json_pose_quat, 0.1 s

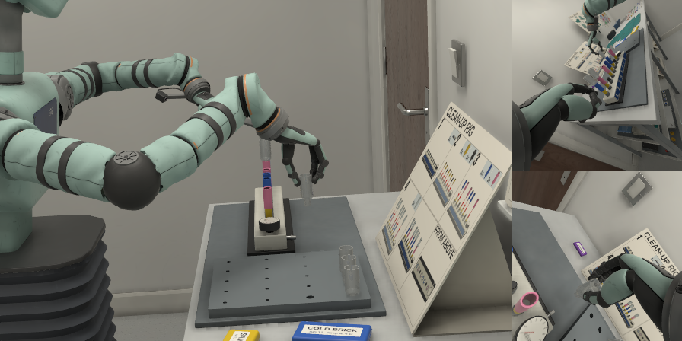R 611 -133 148, 7 2 -100, 95 31 7, 18, tips 13 23 105, 21 53 106, 5 54 105. L 429 287 145, 16 -20 -97, -62 74 -26, 0, tips 28 -65 80, 24 -92 102, 5 -34 53. Base. Camera 549 -1659 576, -2 97 -26, 100 0 -7
{"right": {"position": [0.611, -0.133, 0.148], "rotation": [0.023, 0.589, 0.808, 0.027], "gripper": 0.018, "thumb": [0.013, 0.023, 0.105], "index": [0.021, 0.053, 0.106], "middle": [0.005, 0.054, 0.105]}, "left": {"position": [0.429, 0.287, 0.145], "rotation": [0.044, -0.339, 0.932, -0.123], "gripper": 0.000, "thumb": [0.028, -0.065, 0.080], "index": [0.024, -0.092, 0.102], "middle": [0.005, -0.034, 0.053]}, "base": [0.000, 0.000, 0.000]}

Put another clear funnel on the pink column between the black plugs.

{"right": {"position": [0.594, -0.091, 0.163], "rotation": [0.021, 0.588, 0.808, 0.027], "gripper": 0.003, "thumb": [0.014, 0.032, 0.103], "index": [0.019, 0.048, 0.104], "middle": [0.005, 0.051, 0.104]}, "left": {"thumb": [0.028, -0.066, 0.079]}}
